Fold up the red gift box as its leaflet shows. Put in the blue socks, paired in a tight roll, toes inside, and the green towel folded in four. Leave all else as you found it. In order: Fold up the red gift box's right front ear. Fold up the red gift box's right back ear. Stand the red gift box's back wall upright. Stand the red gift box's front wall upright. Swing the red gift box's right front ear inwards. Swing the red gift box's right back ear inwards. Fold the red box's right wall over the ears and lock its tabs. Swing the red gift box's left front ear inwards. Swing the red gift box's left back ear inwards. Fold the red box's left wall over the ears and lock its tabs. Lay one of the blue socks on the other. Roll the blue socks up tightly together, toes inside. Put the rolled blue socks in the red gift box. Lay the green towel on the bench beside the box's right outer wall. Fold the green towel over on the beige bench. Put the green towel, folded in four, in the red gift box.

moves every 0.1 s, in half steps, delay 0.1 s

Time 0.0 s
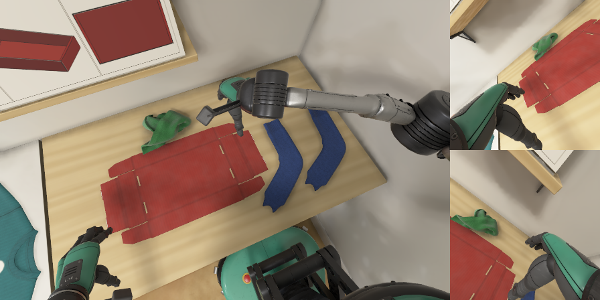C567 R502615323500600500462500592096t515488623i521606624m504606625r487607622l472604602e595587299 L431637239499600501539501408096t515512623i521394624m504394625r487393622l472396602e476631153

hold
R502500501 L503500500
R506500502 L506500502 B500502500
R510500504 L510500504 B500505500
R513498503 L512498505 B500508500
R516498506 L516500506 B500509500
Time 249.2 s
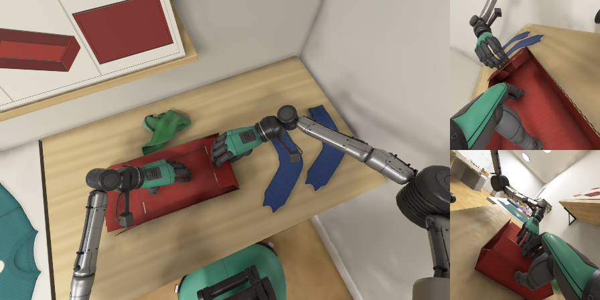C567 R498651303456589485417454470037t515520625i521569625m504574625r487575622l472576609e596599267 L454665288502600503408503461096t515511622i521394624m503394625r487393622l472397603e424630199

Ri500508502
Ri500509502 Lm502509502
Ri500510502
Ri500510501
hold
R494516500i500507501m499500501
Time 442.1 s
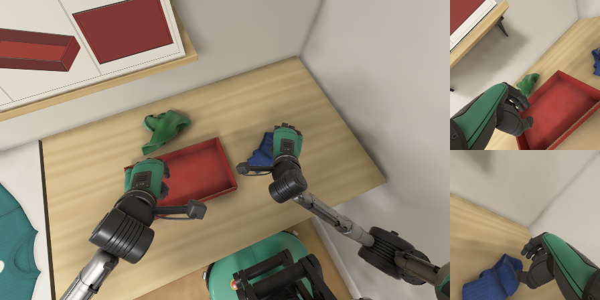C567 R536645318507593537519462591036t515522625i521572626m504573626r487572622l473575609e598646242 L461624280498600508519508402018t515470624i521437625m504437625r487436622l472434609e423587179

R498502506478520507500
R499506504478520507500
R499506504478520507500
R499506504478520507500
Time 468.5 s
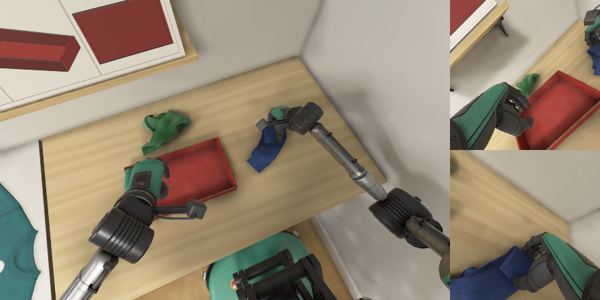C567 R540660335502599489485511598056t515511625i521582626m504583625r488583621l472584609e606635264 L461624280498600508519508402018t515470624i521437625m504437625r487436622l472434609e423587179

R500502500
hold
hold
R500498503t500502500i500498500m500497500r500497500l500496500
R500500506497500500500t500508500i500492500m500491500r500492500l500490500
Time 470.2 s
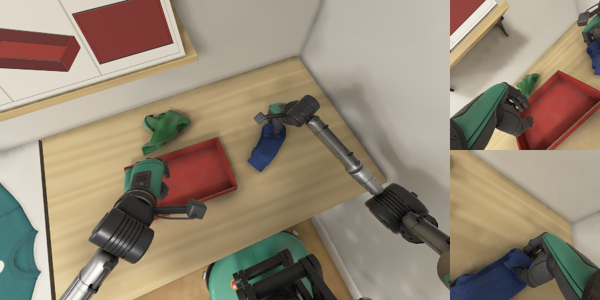C567 R539661339503599485485516598018t515530624i521562625m504564625r488559622l472562609e603634267 L461624280498600508519508402018t515470624i521437625m504437625r487436622l472434609e423587179

Rt500499500i500499500r500498500l500498500
hold
R500500500497500500500t500502500m500499500
R500502500493500499500t501507499i500496500m500498500
R500504500487500499500t501512497i500494498m500497499
R500506500483500498500t501512497i500493498m500497499l500499500
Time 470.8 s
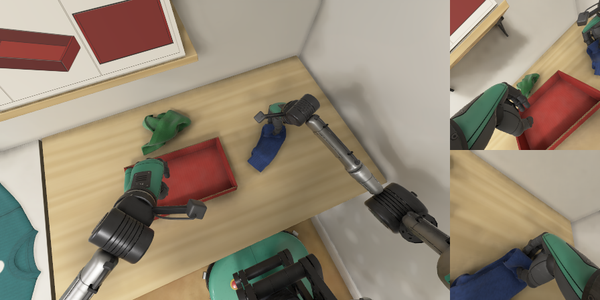C567 R539661339503598483485518597017t515530623i521561625m504563625r488558622l472560609e602633267 L461624280498600508519509402018t515470624i521437625m504437625r487436622l472434609e423587179

R501506498484500497500i499493498m500497499r500499500
R500502497491500498500l500499500
Rt501509498m500497500l500499500
Rr500499500
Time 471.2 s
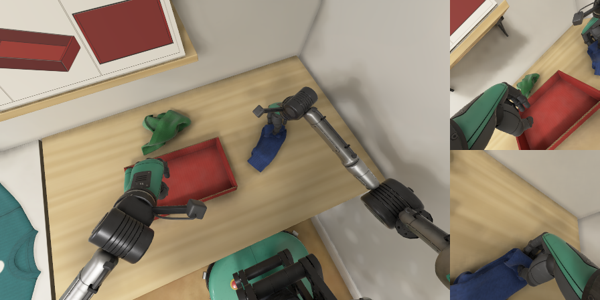C567 R540662338504596473485527595012t515533623i521559625m504561624r488557622l472559609e600632269 L461624280498600508519508402018t515470624i521437625m504437625r487436622l472434609e423587179

Rt501510497i500493498r500498500l500499500
Rt501511497i500492498m500497499l500498500
Rr500498500
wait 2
Ri500492498r500499500
Rt501512497m501497500
R501500498502502501500l500499500
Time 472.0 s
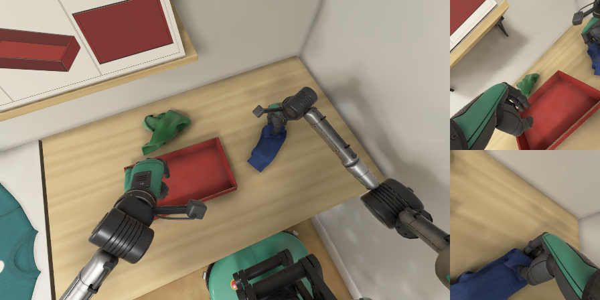C567 R539662338504596473485527595010t515533623i521559625m504559624r488555622l472556609e599632269 L461624280498600508519509402018t515470624i521437625m504437625r487436622l472434609e423587179

R501496498507502501500i499491497m500496499r500498500
R501490496517504502500t501513496l500498500e522508490
R501486493526506501500i499490497m500496499
R502484491530506502500r500498499
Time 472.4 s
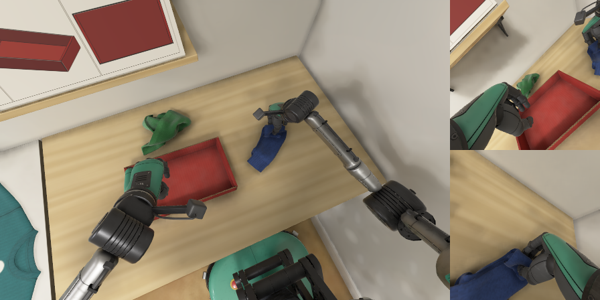C567 R540661338503598481487519597009t515534624i521559626m504558625r488553622l472555609e601633268 L461624280498600508519508402018t515470624i521437625m504437625r487436622l472434609e423587179

R502486491531506504500
R502488491531508504500m500496498
R499488492531508501500t502514496l501499500
R499490492531508501500
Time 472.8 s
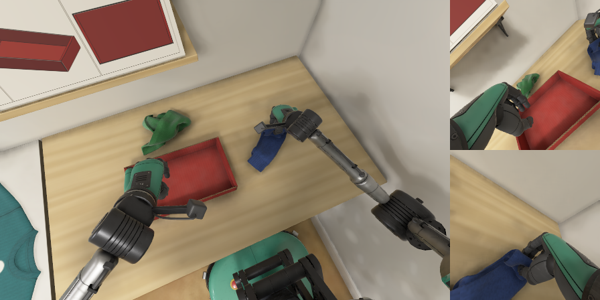C567 R540658337500600502492498600009t515534624i521558626m504558625r487553622l472554609e607636263 L461624280498600508519508402018t515470624i521437625m504437625r487436622l472434609e423587179

R498492490531508501500
R499494489531510501500i499489497
R499494489531510501500
R499496489531508501500m500495498r500498500
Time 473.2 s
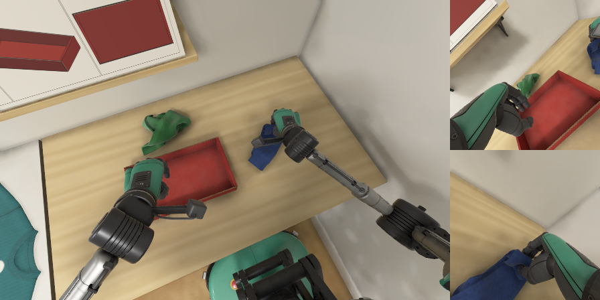C567 R539656336500597524498476597008t515535624i521559626m504558625r487553622l473553609e611638258 L461624280498600508519508402018t515470624i521437625m504437625r487436622l472434609e423587179

R498496490530508499500l500499500
R499498489531508498500
R499500489531508498500
R499502489532508496500t502514496i500488496
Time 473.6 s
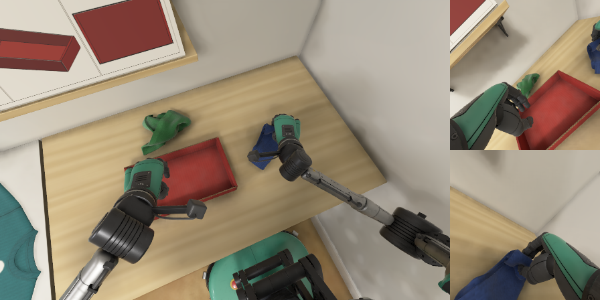C567 R539656334502590544504456590008t515535624i521559627m503558625r487552622l473552609e613640253 L461624280498600508519508402018t515470624i521437625m504437625r487436622l472434609e423587179

R498502490531508495500
R496502489531508495500
R496502489532510496500m501494498r500498499
R498502487532510496500
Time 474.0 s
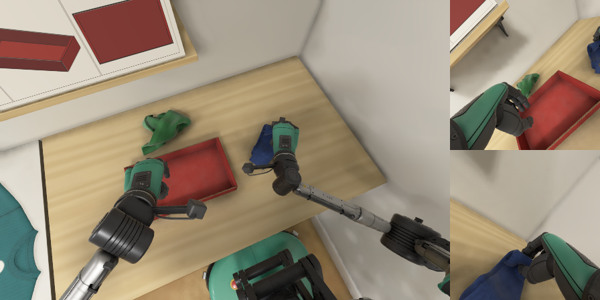C567 R539655333507578562507437578008t515535624i522558627m503558625r487552622l473552609e613642249 L461624280498600508519508402018t515470624i521437625m504437625r487436622l472434609e423587179

R498502487531508495500
R498502490527506497500l500499500
R497502492523506498500
R497500495514504499500
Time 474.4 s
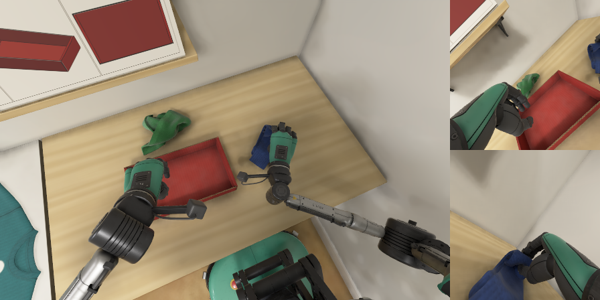C567 R539656331513564576510423563008t515535624i522558627m504558626r487551622l473552609e611643247 L461624280498600508519508402018t515470624i521437625m504437625r487436622l472434609e423587179

hold
hold
Ri498488496
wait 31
R503500505500502500500
R507500514500506500500
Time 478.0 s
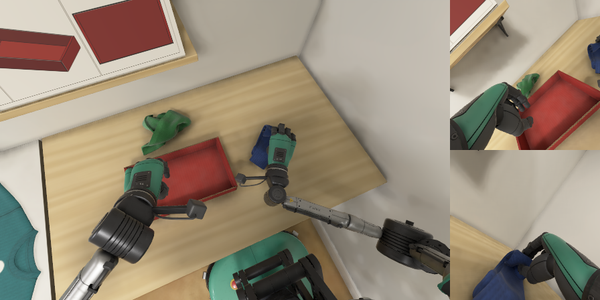C567 R539656331514561578511420560008t515535624i521558627m504558626r487551622l473551609e610643247 L461624280498600508519508402018t515470624i521437625m504437625r487436622l472434609e423587179

R508500521500508500500
R510498525500510500500e487496515
R512498526500510500500
R513498527499512502500
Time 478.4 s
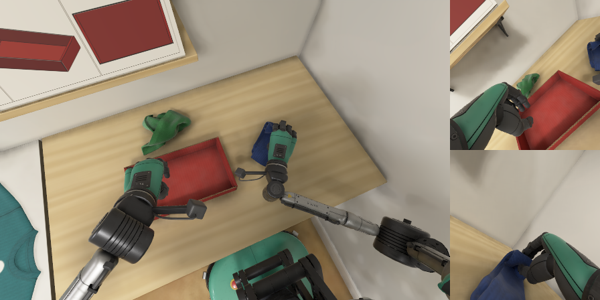C567 R540656334518561577514421559008t514535624i521558627m504558626r487551622l473551609e608643249 L461624280498600508519508402018t515470624i521437625m504437625r487436622l472434609e423587179

R513500527499512502500
R512498529500510500500
R513500527501508498500t502515496
R514502526501508498500
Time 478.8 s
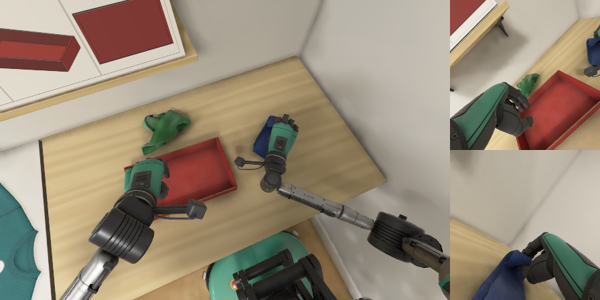C567 R543656340524561575519421558008t514535624i521558627m504558626r487551622l473551609e604642251 L461624280498600508519508402018t515470624i521437625m504437625r487436622l472434609e423587179

R514502526501508498500r501498500
R514502526501508498500t502515495i499487496m500493498l500499500
R511500521502506501500
R507500514502506501500r500498499
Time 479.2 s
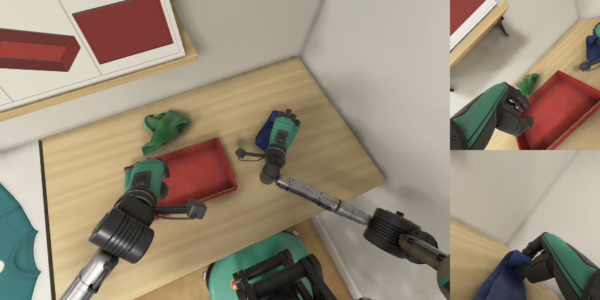C567 R546656346529560574521420557007t514535624i521558627m504558626r487550622l473551609e602642253 L461624280498600508519508402018t515470624i521437625m504437625r487436622l472434609e423587179

R502502504t503516495i499487495m501493497r500497499l500499500
R497502495501502498500m501493497
R495502488504502498500
R492504485504504498500
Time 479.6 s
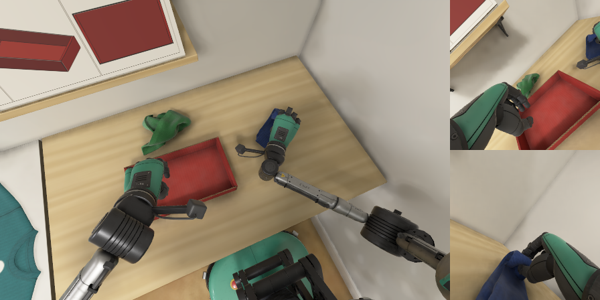C567 R547656347531560574523420555007t514535625i521557627m504557627r487549622l473550609e601641254 L461624280498600508519508402018t515470624i521437625m504437625r487436622l472434609e423587179

R492506485504504498500
R492504485503504497500
R492504485501504498500
R492504485
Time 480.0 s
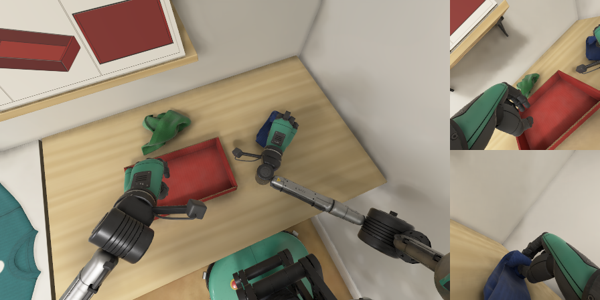C567 R545657344533558575523418553007t514535625i520557627m504557627r487549622l473550609e599642253 L461624280498600508519508402018t515470624i521437625m504437625r487436622l472434609e423587179

R492504485499502502500
R493504486
R495502488499502502500
R495502490
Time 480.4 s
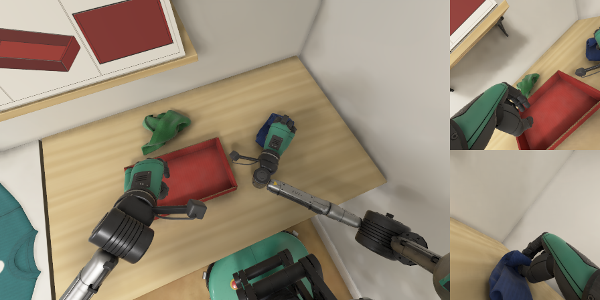C567 R544658341534558574524419553007t514535625i520557627m504557627r487549622l473550609e597643251 L461624280498600508519508402018t515470624i521437625m504437625r487436622l472434609e423587179

hold
hold
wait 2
Rt502515495i500489496m500494497r500501500l499502500
R500496500t502506498i500497498m500500498r500507500l499508501
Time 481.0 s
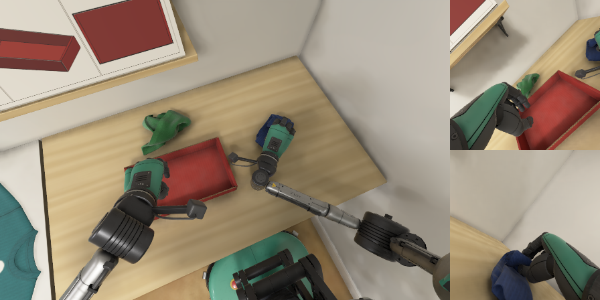C567 R543659340534559573525419553007t514535625i520557627m504557627r487549622l473550609e596643251 L461624280498600508519508402018t515470624i521437625m504437625r487436622l472434609e423587179

R501494498497500500500t501496500i500506499m500507499r500517501l499514501
R500494497t501493500i500509499m500509499r501512500l500515500
R498496496t501492500i500508499m500508499r501508499
R495494493497500503500r500504499l501506499
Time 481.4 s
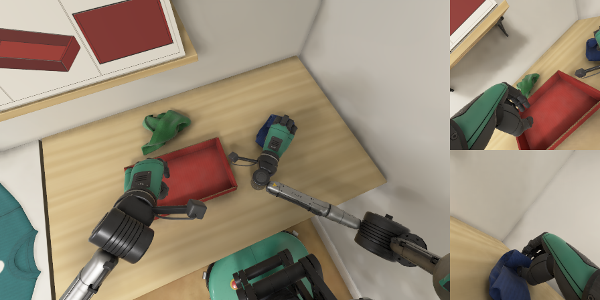C567 R543658340534559573525420554020t515530625i521565626m504564625r488563622l472564610e597643251 L461624280498600508519508402018t515470624i521437625m504437625r487436622l472434609e423587179

R495494488493498505500t500498500i500501500m500501500l501503500
R492492482489498506500t500501500
R492490479486498507500t500501500i500499500r500501500
R490488478485498505500
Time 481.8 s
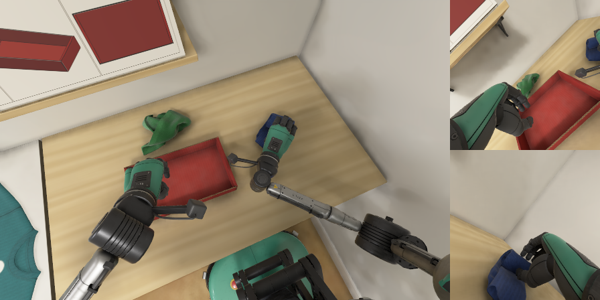C567 R542657337531564570527424559025t515527624i521567625m504567625r487566622l473569609e597643250 L461624280498600508519508402018t515470624i521437625m504437625r487436622l472434609e423587179

R492486479485496505500
R492486482486496507500
R496490489490498505500
hold
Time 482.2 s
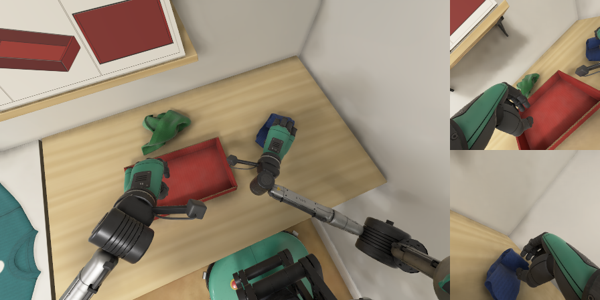C567 R540654333527572564528431567024t515527624i521567625m504567625r488567622l473569609e597644247 L461624280498600508519508402018t515470624i521437625m504437625r487436622l472434609e423587179

hold
hold
R499492502492500503500t500494500i500505500m500506500r500506500l500506500e499496507
R500484503486502507500t500489500i500511500m500511500r500511500l500512500
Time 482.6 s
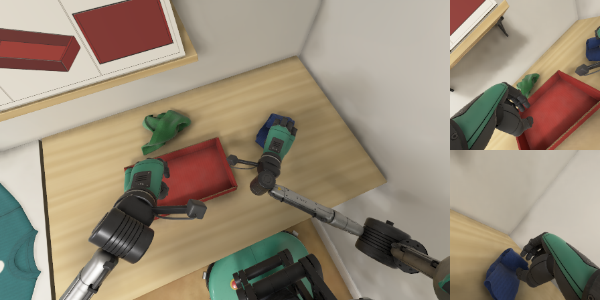C567 R540654332527573563528432567025t515527624i521567625m504567625r488567622l473569609e597644247 L461624280498600508519508402018t515470624i521437625m504437625r487436622l472434609e423587179

R500474503478502510500t500484500i500516500m500516500r500512500l500513500
R502474501471500512500t500487500i500513500m500512500r500513500l500512500
R500472503468500515500r500508500
R502476504470500513500
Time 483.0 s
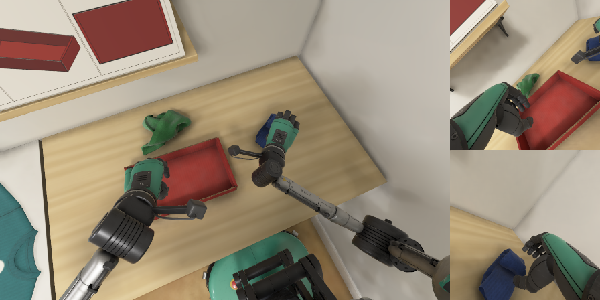C567 R540650332521584549533446578057t515511625i521583625m504583625r488582622l472585610e595644248 L461624280498600508519508402018t515470624i521437625m504437625r487436622l472434609e423587179

R503482505470502513500
R505488510470502513500
R507490514468502515500
R510492519468502515500
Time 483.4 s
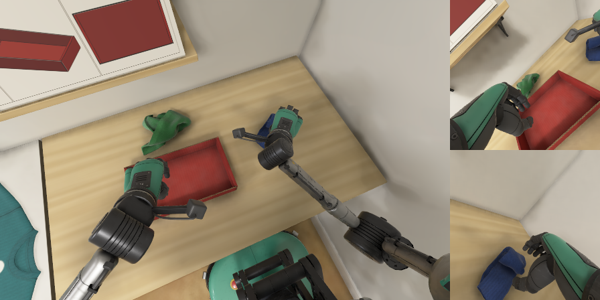C567 R540647333513595530538468587060t515509625i521584625m504584625r487584622l472587610e590643250 L461624280498600508519508402018t515470624i521437625m504437625r487436622l472434609e423587179

R513494525470502513500
R513494527471502512500
R510496525475500510500
R508498518482500508500
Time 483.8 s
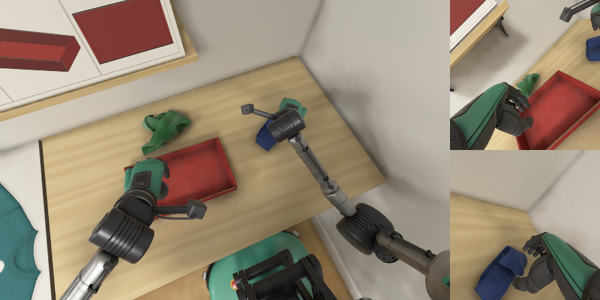C567 R542646337504600509541490591060t515509625i521584625m504584625r487584622l472587610e585640255 L461624280498600508519509402018t515470624i521437625m504437625r487436622l472434609e423587179

R505498510
hold
hold
hold
R502502507496502502500
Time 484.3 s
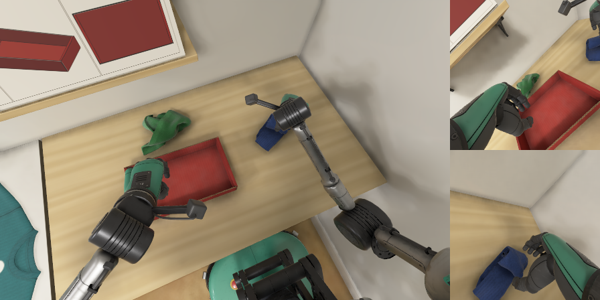C567 R543646339502600503541496591060t515509625i521584625m504584625r487584622l472587610e583638258 L461624280498600508519508402018t515470624i521437625m504437625r487436622l472434609e423587179

R504504514495502503500
R503508521490502505500
R503512524488502505500e497486521
R503514524488502505500e502486525
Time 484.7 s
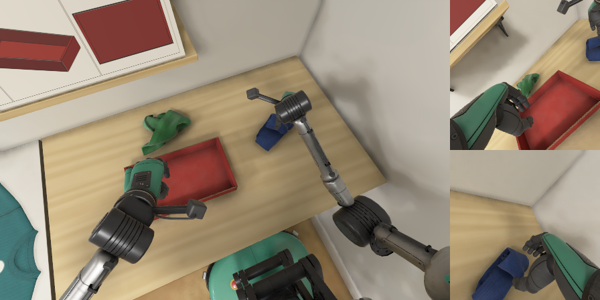C567 R543647342499600498542502591060t515509625i521584625m504584625r487584622l472587610e582637259 L461624280498600508519509402018t515470624i521437625m504437625r487436622l472434609e423587179

R506516521489502506500e506488524
R502518515489500506500e507490519
R502520513490500505500e508490515
R501524508490500505500e511492512
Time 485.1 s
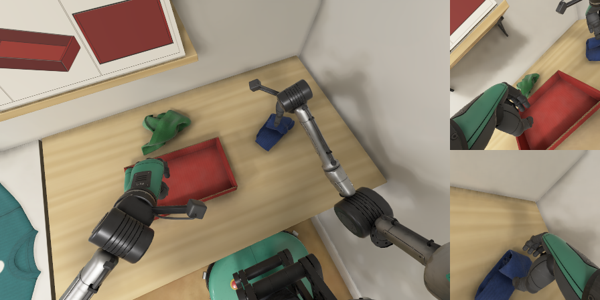C567 R544651346495599490542511590060t515509625i521584625m504584625r487584622l472587610e582634264 L461624280498600508519508402018t515470624i521437625m504437625r487436622l472434609e423587179

R500526506493500505500e511496509
R502526504e514500505
R502526501499500502500e514502502
R501526498e516502500
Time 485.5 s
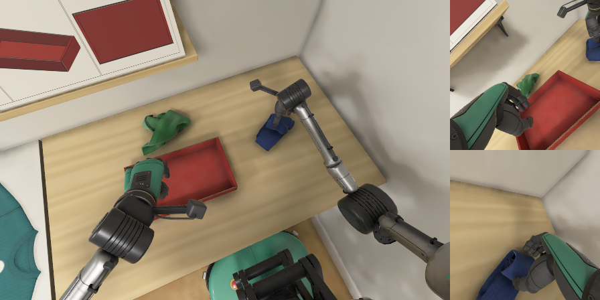C567 R544656347493599485542516589060t515509625i521584625m504584625r487584622l472587610e585633266 L461624280498600508519508402018t515470624i521437625m504437625r487436622l472434609e423587179

R501526498e516502500
R503520500e514500502
R500514500e512500505
R500506500
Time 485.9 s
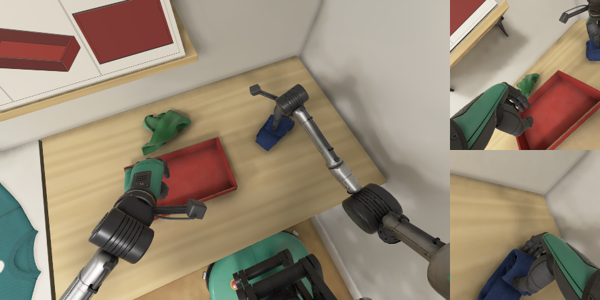C567 R544661347493599485542517589060t515509625i521584625m504584625r487584622l472587610e588633266 L461624280498600508519509402018t515470624i521437625m504437625r487436622l472434609e423587179

hold
hold
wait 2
R500500503t500505500i500497500m500497500r500497500l500498500
R502502504497500500500t500507500i500495500m500495500r500495500l500496500e506492511
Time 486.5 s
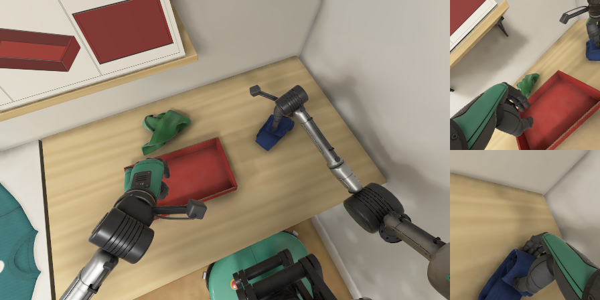C567 R544661347493599485542516589060t515509625i521584625m504584625r487584622l472587610e589633267 L461624280498600508519509402018t515470624i521437625m504437625r487436622l472434609e423587179

R503502505496500502500i500495500m500495500r500495500e512490516
R506502505496502502500t500505500i500495500m500495500r500495500l500497499e514490515
R503502505496502502500t500504500i500495500m500495500r500495500l500497500e511492512
R502500504t500504500i500495500m500495500r500495500l500496500e509490511
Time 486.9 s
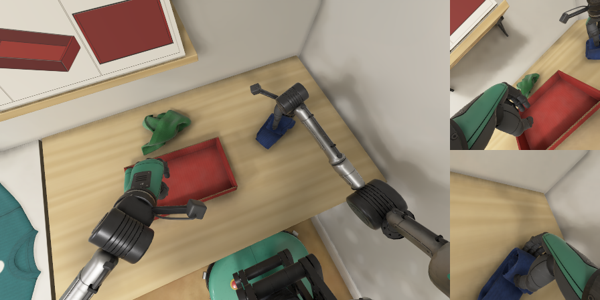C567 R544662348492598483542519589049t515515625i521579625m504579625r488579622l472582609e590632269 L461624280498600508519508402018t515470624i521437625m504437625r487436622l472434609e423587179

R503500503496500502500t500504500i500495500m500495500r500495500l500495500e511492509
R503500503t500504500i500495500m500495500r500495500e509492508
R502502501497500503500t500505500i500495500m500495500r500495500l500496500e505496507
R499500502497500503500t500505500i500495500m500495500r500495500l500495500
